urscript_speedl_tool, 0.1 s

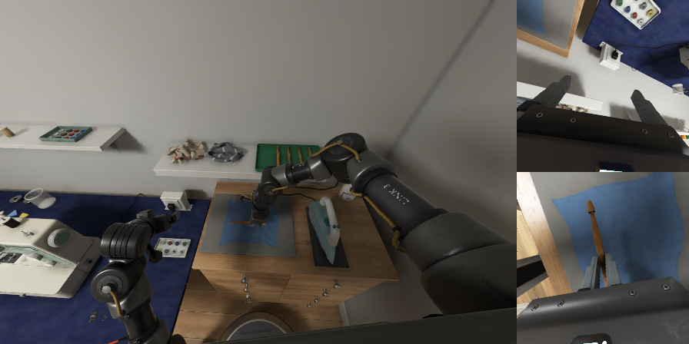R -28 702 384, -26 97 1, 6 1 100, 12. L -344 536 307, -21 71 67, -96 -1 -29, 110. Base. Head -5 45. Camera 1644, 0 71 71, 100 0 0

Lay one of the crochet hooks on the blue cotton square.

speedl(in_tool([-0.017, -0.004, 0.040, 0.00, 0.00, 0.00]), a=5) # right
rq_move(234) # right
speedl(in_tool([0.000, 0.000, 0.000, 0.00, 0.00, 0.00]), a=5) # left
rq_move(0) # left
set_base([0.000, 0.000, 0.00])
set_head([0.00, 0.00])
